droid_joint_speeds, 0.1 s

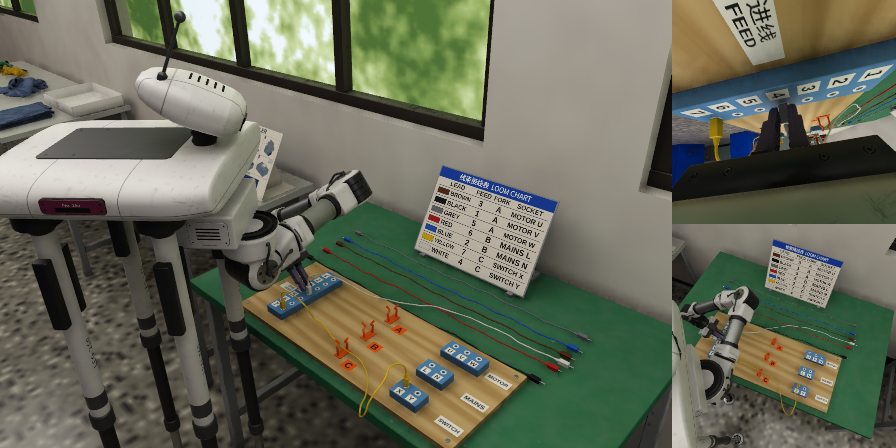R joints -51 101 -119 112 -77 102 17, 283 336 62, 54 -44 -71, 63 77 0, 12. Torso joints 674. Base. Camera 608 -1119 1080, -13 87 -48, 99 12 -5

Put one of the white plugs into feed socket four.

[0.00, 0.00, 0.00, 0.01, -0.01, 0.00, -0.01, 0.76, 0.000, 0.000, 0.000, 0.00]
